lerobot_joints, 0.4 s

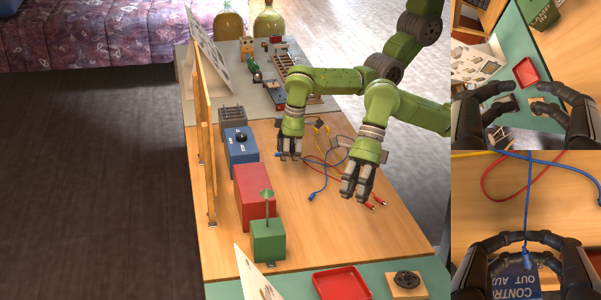R joints -21 7 30 69 138 118 73, 542 -34 47, 15 2 -99, 4 100 2, 0, tips 18 -7 131, 18 6 131, -18 11 129, -18 -11 129. L joints 12 -33 59 91 10 -105 74, 476 380 171, 38 48 -79, -41 -68 -61, 28, tips 18 22 131, 18 -22 131, -18 -22 131, -18 22 131. Torso joints 749. Base. Camera 853 1419 970, -7 -85 -51, -99 12 -5
{"right_j1.pos": -20.6, "right_j2.pos": 6.6, "right_j3.pos": 29.5, "right_j4.pos": 68.5, "right_j5.pos": 137.8, "right_j6.pos": 118.4, "right_j7.pos": 72.7, "right_grip.pos": 0, "right_thumb_x.pos": 18.4, "right_thumb_y.pos": -7.1, "right_thumb_z.pos": 131.4, "right_index_x.pos": 18.4, "right_index_y.pos": 5.8, "right_index_z.pos": 130.9, "right_middle_x.pos": -18.4, "right_middle_y.pos": 11.1, "right_middle_z.pos": 128.8, "right_ring_x.pos": -18.4, "right_ring_y.pos": -11.1, "right_ring_z.pos": 128.9, "left_j1.pos": 11.6, "left_j2.pos": -32.7, "left_j3.pos": 59.4, "left_j4.pos": 91.0, "left_j5.pos": 9.9, "left_j6.pos": -105.4, "left_j7.pos": 74.1, "left_grip.pos": 22, "left_thumb_x.pos": 18.4, "left_thumb_y.pos": 21.8, "left_thumb_z.pos": 131.0, "left_index_x.pos": 18.4, "left_index_y.pos": -22.2, "left_index_z.pos": 130.8, "left_middle_x.pos": -18.4, "left_middle_y.pos": -22.2, "left_middle_z.pos": 130.8, "left_ring_x.pos": -18.4, "left_ring_y.pos": 22.2, "left_ring_z.pos": 130.8, "t1.pos": 749.5, "forward.pos": 0.0, "left.pos": 0.0, "turn_left.pos": 0.0}

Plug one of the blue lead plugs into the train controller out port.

{"right_j1.pos": -18.0, "right_j2.pos": 19.9, "right_j3.pos": 23.5, "right_j4.pos": 54.2, "right_j5.pos": 139.3, "right_j6.pos": 119.8, "right_j7.pos": 73.9, "right_grip.pos": 0, "right_thumb_x.pos": 18.4, "right_thumb_y.pos": 10.2, "right_thumb_z.pos": 116.9, "right_index_x.pos": 18.4, "right_index_y.pos": -19.8, "right_index_z.pos": 109.8, "right_middle_x.pos": -18.4, "right_middle_y.pos": -12.5, "right_middle_z.pos": 111.7, "right_ring_x.pos": -18.4, "right_ring_y.pos": 12.8, "right_ring_z.pos": 112.9, "left_j1.pos": 11.6, "left_j2.pos": -32.9, "left_j3.pos": 59.5, "left_j4.pos": 91.2, "left_j5.pos": 9.9, "left_j6.pos": -105.4, "left_j7.pos": 74.0, "left_grip.pos": 22, "left_thumb_x.pos": 18.4, "left_thumb_y.pos": 22.5, "left_thumb_z.pos": 130.9, "left_index_x.pos": 18.4, "left_index_y.pos": -22.7, "left_index_z.pos": 130.8, "left_middle_x.pos": -18.4, "left_middle_y.pos": -22.7, "left_middle_z.pos": 130.8, "left_ring_x.pos": -18.4, "left_ring_y.pos": 22.7, "left_ring_z.pos": 130.8, "t1.pos": 749.5, "forward.pos": 0.0, "left.pos": -0.1, "turn_left.pos": 0.0}
